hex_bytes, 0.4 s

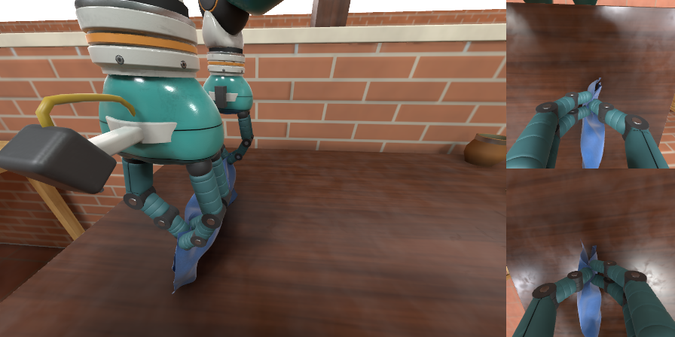R -51 145 322, -5 100 1, 99 5 -13, 0, tips 0 -6 143, 12 7 145, -12 7 145. L -74 145 130, -5 100 0, -99 -5 13, 0, tips 0 6 143, 12 -6 145, -12 -6 145. Base. Head 0 29. Camera 260, 0 48 88, 100 0 0

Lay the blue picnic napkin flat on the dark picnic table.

80399E8CA8F2802802FFA8008008008008008008008008008026648C57307EF7FFFFF800800800800800800800800800800800800800800
